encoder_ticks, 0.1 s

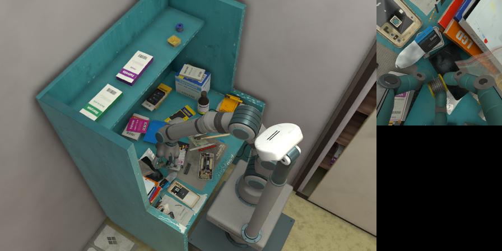R joints -10 -6 36 105 28 36 -23, 477 97 80, 16 31 -94, 96 16 21, 27, tips 0 -25 179, 16 9 176, -21 16 180. Camera -73 701 1677, 29 -46 -84, -85 -53 -1
1936,1985,2459,3241,2371,2454,1784,27,0,-25,179,16,9,176,-21,16,180

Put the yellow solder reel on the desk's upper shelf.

1949,1932,2420,3271,2330,2498,1864,12,0,-17,176,13,7,175,-11,7,174
